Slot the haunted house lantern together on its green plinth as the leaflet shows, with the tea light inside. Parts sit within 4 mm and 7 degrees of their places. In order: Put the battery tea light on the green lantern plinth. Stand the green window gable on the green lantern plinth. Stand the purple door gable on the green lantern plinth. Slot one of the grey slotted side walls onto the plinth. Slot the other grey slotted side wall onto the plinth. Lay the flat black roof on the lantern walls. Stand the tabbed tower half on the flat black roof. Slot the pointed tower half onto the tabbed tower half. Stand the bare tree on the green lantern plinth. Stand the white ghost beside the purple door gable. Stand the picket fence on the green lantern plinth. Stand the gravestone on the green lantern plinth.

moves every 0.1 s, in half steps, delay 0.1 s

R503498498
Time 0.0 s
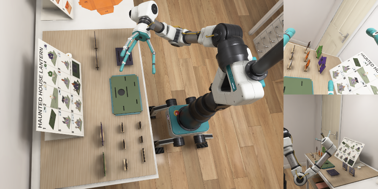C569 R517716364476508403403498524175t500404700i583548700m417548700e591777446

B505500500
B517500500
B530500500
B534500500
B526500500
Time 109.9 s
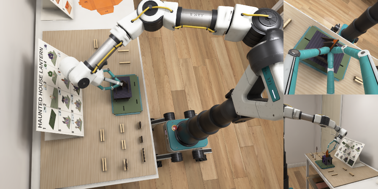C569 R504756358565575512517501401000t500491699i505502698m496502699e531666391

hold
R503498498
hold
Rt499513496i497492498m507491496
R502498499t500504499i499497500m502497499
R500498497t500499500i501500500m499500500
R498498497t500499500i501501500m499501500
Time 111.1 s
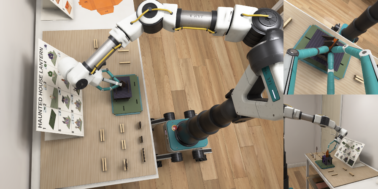C569 R502756358565575512517501401008t500487700i508504699m493504699e531666389

R486476495i502502500
R488478497
R493482498t500499500m499501500e495492479
hold
hold
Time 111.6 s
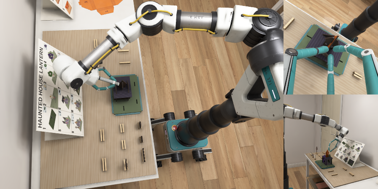C569 R498752357565575512517501401013t500487699i511506699m489506699e530665386

hold
hold
R509496471504506505500t500493501i506504501m494504501
R515494439507516510500t500488501i511507501m489506501
R524494401512530516500t500486500i513508500m487508500
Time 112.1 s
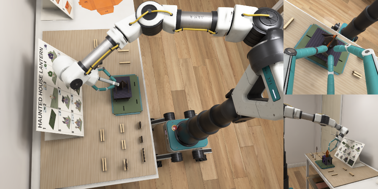C569 R498751355564576512515502401022t500482700i514508699m486509700e530664385

R529496377515542524500e498480507
R533500366517554530500e497474512
R534500363518564531500e499472516
R534502368515570531500e500478517
R534502373513572528500e500480510
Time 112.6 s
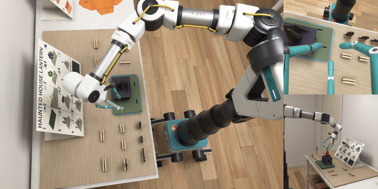C569 R503752328551586502479514403046t500471699i525515699m475515699e530659387

R533502379509574526500e499482508
R532502382507576522500e500484507
R532504382503576520500e500488503
R531504380500578520500e498488494
R532506375497578517500e497494482
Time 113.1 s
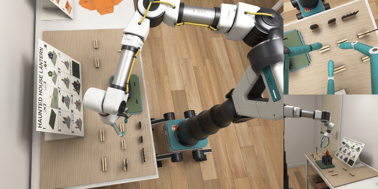C569 R508754302531594485430512429046t500471699i525515699m474515699e529655388

R534510371493576515500e496502471
R534512371490570510500e494506455
R532512377489562508500e495512449
R529512391489550506500
R524514408491538504500
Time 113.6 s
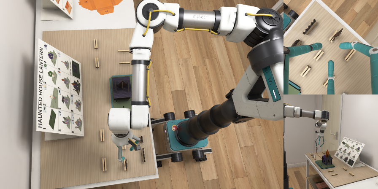C569 R513757274510595471404502473046t500471699i525515699m474515699e528654380

R519518434494524502500
R511520457497514502500
R506516478
hold
hold
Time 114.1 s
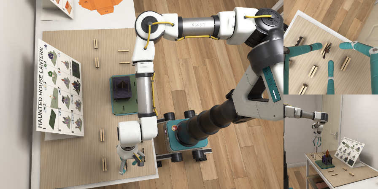C569 R516761262504594467401500487046t500471699i525515699m474515699e528659371

hold
R502516499t500502500i498499500m502499500
R502534499497500500500t500504500i496498500m504497500
R503542498t500504500
R503536498t500504500i496498500m504498500
R503520498t500504500i496497500m504498500
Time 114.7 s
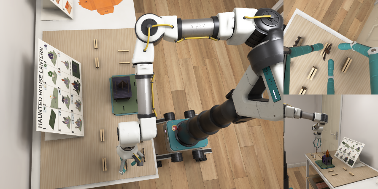C569 R516765262505594466401500487039t500474699i522513699m478513699e529663371

Rt500504500m504498500
R502502499t500504500i497498500m504498500
Rt500504500i496498500m504498500
Rt500504500m504498500
Rt500504500i496498500m503498500
